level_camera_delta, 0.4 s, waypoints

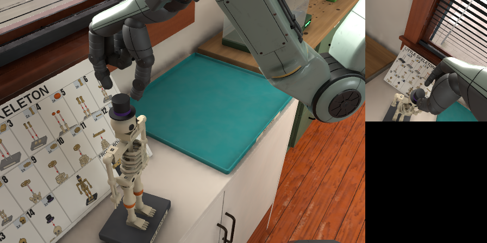R -100 329 505, -7 99 -11, -87 -1 49, 23, tips 20 27 149, 20 86 150, 8 53 90, -13 48 80. Camera 694, 0 63 78, 100 0 0

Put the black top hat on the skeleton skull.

R520470540506511506518t500487500i500514500m500500500r500500500
